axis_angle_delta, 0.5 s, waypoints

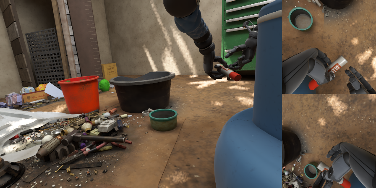R 544 -36 319, 11 91 -41, 24 -42 -88, 44, tips 17 16 123, 26 76 124, 6 77 125, -13 40 66. L 503 17 286, 4 -90 -43, -24 -42 87, 23, tips 17 -28 123, 25 -68 124, 6 -68 124, -14 -43 56. Camera -244 457 398, 97 -5 -24, -7 -99 -10

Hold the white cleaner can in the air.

right position: 0.4 4.2 -2.1; rotation: 0.06 0.13 0.99 0.5; gripper: 4.4; thumb: 0.0 0.0 0.0; index: 0.0 0.0 0.0; middle: 0.0 0.0 0.0; ring: 0.0 0.0 0.0
left position: 0.0 0.0 0.0; gripper: 0.9; thumb: 0.2 -1.8 -0.5; index: -0.1 0.9 -0.2; middle: 0.0 0.8 -0.3; ring: 0.0 0.0 0.0
